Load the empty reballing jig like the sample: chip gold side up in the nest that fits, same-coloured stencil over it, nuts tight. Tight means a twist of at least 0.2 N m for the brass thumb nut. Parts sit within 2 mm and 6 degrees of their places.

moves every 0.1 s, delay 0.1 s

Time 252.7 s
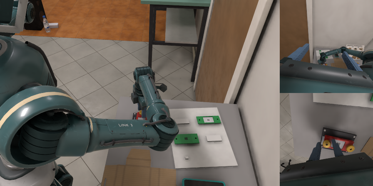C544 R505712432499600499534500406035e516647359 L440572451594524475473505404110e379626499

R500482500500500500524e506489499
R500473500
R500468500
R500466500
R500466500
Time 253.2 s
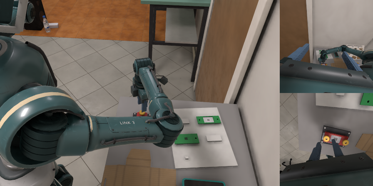C544 R505698432499600500534500406037e519640359 L440572451594524475473505404110e379626499

R500471500
R500477500
R500487500
hold
hold
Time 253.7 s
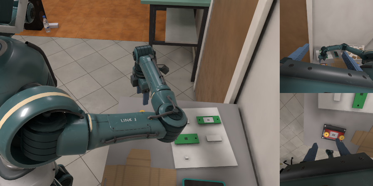C544 R505688432499600499534500406059e521636359 L440572451594524475473505404110e379626499

hold
hold
hold
hold
hold
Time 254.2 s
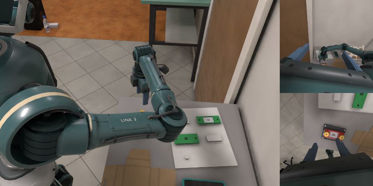C544 R505689432499600499534500406059e521636359 L440572451594524475473505404110e379626499

hold
hold
